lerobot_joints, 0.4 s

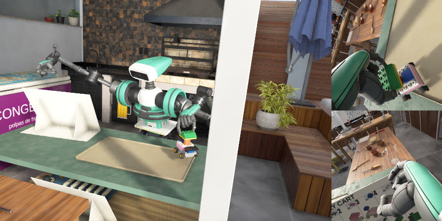R joints -15 108 54 68 136 -67 29, 580 -421 339, 20 80 -57, 97 -25 -1, 22, tips 16 21 106, 17 73 107, 6 44 74, -10 40 66, -22 39 59. L joints 5 74 50 108 88 -93 -28, 446 481 158, 13 22 -97, -85 53 1, 36, tips 13 -14 124, 17 -86 124, 6 -45 62, -10 -43 56, -22 -41 51. Torso joints 149. Base. Camera 1533 996 568, -83 -49 -25, -53 85 7
{"right_j1.pos": -15.3, "right_j2.pos": 108.4, "right_j3.pos": 54.4, "right_j4.pos": 67.8, "right_j5.pos": 136.3, "right_j6.pos": -67.3, "right_j7.pos": 28.6, "right_grip.pos": 23, "right_thumb_x.pos": 16.4, "right_thumb_y.pos": 21.1, "right_thumb_z.pos": 106.3, "right_index_x.pos": 16.7, "right_index_y.pos": 73.2, "right_index_z.pos": 107.2, "right_middle_x.pos": 6.4, "right_middle_y.pos": 43.5, "right_middle_z.pos": 74.2, "right_ring_x.pos": -9.9, "right_ring_y.pos": 40.4, "right_ring_z.pos": 65.9, "right_little_x.pos": -21.7, "right_little_y.pos": 39.1, "right_little_z.pos": 59.5, "left_j1.pos": 4.9, "left_j2.pos": 74.2, "left_j3.pos": 49.5, "left_j4.pos": 107.6, "left_j5.pos": 88.4, "left_j6.pos": -92.8, "left_j7.pos": -28.2, "left_grip.pos": 38, "left_thumb_x.pos": 13.4, "left_thumb_y.pos": -14.1, "left_thumb_z.pos": 123.9, "left_index_x.pos": 16.8, "left_index_y.pos": -85.5, "left_index_z.pos": 124.4, "left_middle_x.pos": 6.2, "left_middle_y.pos": -45.4, "left_middle_z.pos": 62.4, "left_ring_x.pos": -10.1, "left_ring_y.pos": -42.7, "left_ring_z.pos": 55.8, "left_little_x.pos": -21.8, "left_little_y.pos": -41.5, "left_little_z.pos": 50.7, "t1.pos": 149.2, "forward.pos": 0.0, "left.pos": 0.0, "turn_left.pos": 0.0}

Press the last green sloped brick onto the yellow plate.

{"right_j1.pos": -15.4, "right_j2.pos": 108.5, "right_j3.pos": 54.3, "right_j4.pos": 67.8, "right_j5.pos": 136.4, "right_j6.pos": -67.2, "right_j7.pos": 28.4, "right_grip.pos": 24, "right_thumb_x.pos": 16.4, "right_thumb_y.pos": 20.9, "right_thumb_z.pos": 106.3, "right_index_x.pos": 16.8, "right_index_y.pos": 73.3, "right_index_z.pos": 107.2, "right_middle_x.pos": 6.4, "right_middle_y.pos": 43.5, "right_middle_z.pos": 74.3, "right_ring_x.pos": -9.9, "right_ring_y.pos": 40.4, "right_ring_z.pos": 66.0, "right_little_x.pos": -21.5, "right_little_y.pos": 39.1, "right_little_z.pos": 58.9, "left_j1.pos": 6.2, "left_j2.pos": 75.9, "left_j3.pos": 50.7, "left_j4.pos": 90.7, "left_j5.pos": 97.7, "left_j6.pos": -99.3, "left_j7.pos": -56.4, "left_grip.pos": 23, "left_thumb_x.pos": 19.8, "left_thumb_y.pos": -59.3, "left_thumb_z.pos": 108.6, "left_index_x.pos": 21.0, "left_index_y.pos": -34.2, "left_index_z.pos": 107.7, "left_middle_x.pos": 6.2, "left_middle_y.pos": -45.4, "left_middle_z.pos": 62.3, "left_ring_x.pos": -10.6, "left_ring_y.pos": -42.4, "left_ring_z.pos": 56.1, "left_little_x.pos": -21.2, "left_little_y.pos": -40.8, "left_little_z.pos": 51.5, "t1.pos": 149.7, "forward.pos": 0.1, "left.pos": 0.0, "turn_left.pos": 0.0}
